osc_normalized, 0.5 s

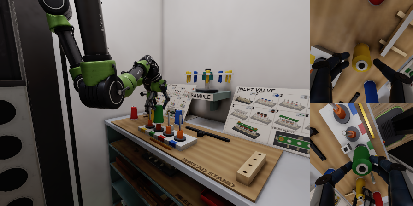R 461 -64 165, -1 0 -100, -93 38 1, 36, tips 0 -27 145, 12 26 146, -12 27 146. L 559 120 97, 0 0 -100, 92 39 0, 55, tips 0 37 145, 12 -36 147, -12 -36 147. Base. Camera -43 -630 327, 63 75 -18, 76 -64 -1

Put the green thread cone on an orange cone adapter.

[0.002, -0.001, -0.136, 0.000, 0.000, 0.000, 0.66, 0.000, 0.000, 0.000, 0.000, 0.000, 0.000, 0.000, 0.000, 0.000, 0.000, 0.000, 0.000, 0.000, 0.000, 0.000, 0.12, 0.000, 0.000, 0.000, 0.000, 0.000, 0.000, 0.000, 0.000, 0.000, 0.000, 0.000, 0.000]
